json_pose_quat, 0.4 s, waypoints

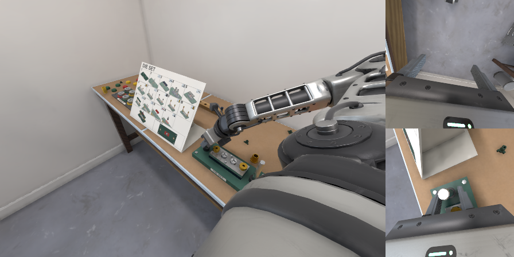R 340 -396 850, 49 -7 -87, -14 -99 0, 38. L 450 187 1143, 0 0 -100, 0 100 0, 110. Base. Head -46 40. Camera 99 -61 1264, 53 -55 -64, -72 -70 0
{"right": {"position": [0.340, -0.396, 0.850], "rotation": [0.019, 0.964, -0.066, 0.256], "gripper": 0.038}, "left": {"position": [0.450, 0.187, 1.143], "rotation": [0.000, -0.001, 1.000, 0.000], "gripper": 0.110}, "base": [0.000, 0.000, 0.000], "head": [-0.800, 0.700]}

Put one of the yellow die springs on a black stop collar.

{"right": {"position": [0.351, -0.388, 0.945], "rotation": [0.019, 0.965, -0.065, 0.255]}, "left": {"position": [0.450, 0.187, 1.144]}, "head": [-0.799, 0.700]}
